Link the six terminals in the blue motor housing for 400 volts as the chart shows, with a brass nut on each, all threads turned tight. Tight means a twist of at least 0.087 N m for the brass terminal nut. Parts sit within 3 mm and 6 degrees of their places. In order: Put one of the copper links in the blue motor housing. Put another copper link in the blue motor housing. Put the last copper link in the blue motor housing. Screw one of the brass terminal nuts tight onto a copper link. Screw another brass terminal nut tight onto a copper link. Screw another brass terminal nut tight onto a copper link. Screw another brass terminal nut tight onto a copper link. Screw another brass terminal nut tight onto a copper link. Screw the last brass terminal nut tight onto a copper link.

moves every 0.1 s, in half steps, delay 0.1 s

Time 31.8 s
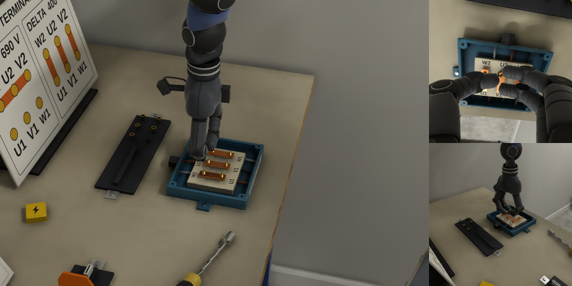C537 R500718522499600501509499600001t500487659i515512661m485508659e587581559

R551510460497424497500e514494502
R533510473499440499500e507498501
R517506485499460499500
R505502494499480499500
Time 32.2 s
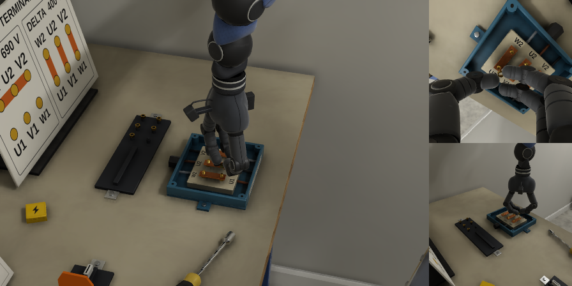C537 R509720515499600500461499592001t500487659i515512661m485508659e591578559

hold
hold
R500496497
hold
R498500496501496501500
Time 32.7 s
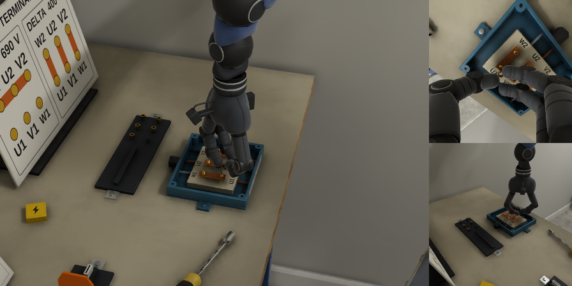C537 R510721515500600500456500590001t500487659i515512661m485508659e591577559

R496508496501488501500
R494510497500486500500
R494508497
R497504497500496500500
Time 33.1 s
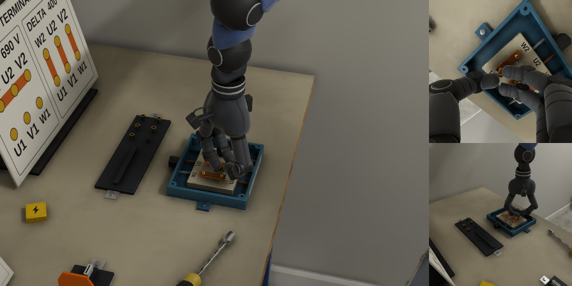C537 R509722515500600500450500586001t500487659i515512661m485508659e590578559

hold
hold
hold
R501500496
R501502496
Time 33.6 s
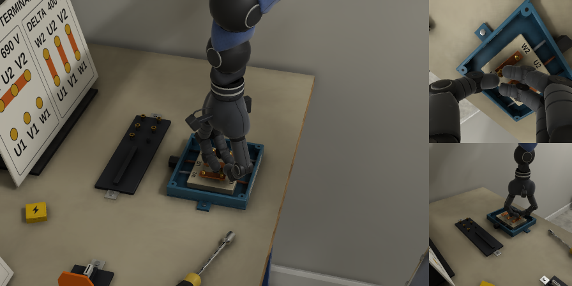C537 R509723514500600500449500586001t500487659i515512661m485508659e589579559

R500504497
R500504497
R500504497
R501504499t500503499i500494497
